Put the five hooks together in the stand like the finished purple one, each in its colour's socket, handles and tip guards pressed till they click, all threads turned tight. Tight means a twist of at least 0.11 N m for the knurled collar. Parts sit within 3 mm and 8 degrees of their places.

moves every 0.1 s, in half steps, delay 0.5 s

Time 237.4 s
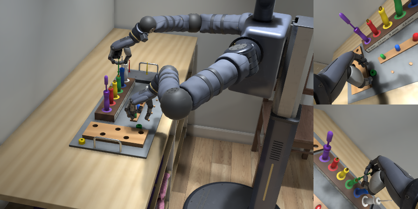C530 R464667625487599499401487490000t517536606i520551608m507544567r490541560l479541554e550634687 L492693565499600495599500489040t515481624i524426625m506425625r490459566l479461559e520632484

R500500500500502500500t501502499i500499499 L500522500t500495500i500504500m500505500
R500500500500504500500t500500499i500499500 L500542500
R500498500500502500500t500498500i500501500 L500544500i500504500
R500496500500498500500t500497500i500503500 L500536500t500497500i500504500m500505500
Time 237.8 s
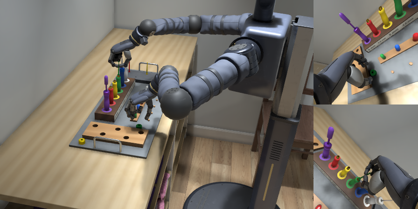C530 R464669625487599499401487490000t517536606i520551608m507544567r490541560l479541554e550635687 L492693565499600495599500489040t515481624i524426625m506425625r490459566l479461559e520632484

R500494500500500500500t500496500i500504500 L500524500t500497500i500504500
R501488502t500493501i499511500m500500502r500500502l500500501 L502512499t500497500i500504500m500505500
R500468500500502500500t499492501i498512500m500499504r500500503 Lt500497500i500504500m500505500
R503450505t500496500m500499505r500500503l500499502 Lt500497500i500504500m500505500
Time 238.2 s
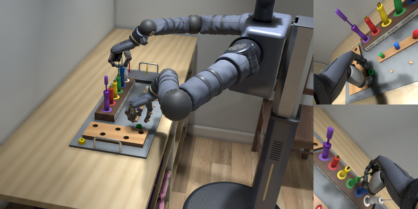C530 R464669625487599499401487492000t517536606i520552608m507544567r490541560l479541554e550635686 L492699565499600495599500489032t515476624i524429625m506430625r490459566l479461559e520634485

R521454526m500500505r500500503e513488525 Lt500497500i500504500m500505500
R541468554l500500502e533498553 L501500502t500501500i500504500m500499500
R554490575r500500502l500500502 Li500504500m500499500
R561508584r500500502 L501496502i500505500
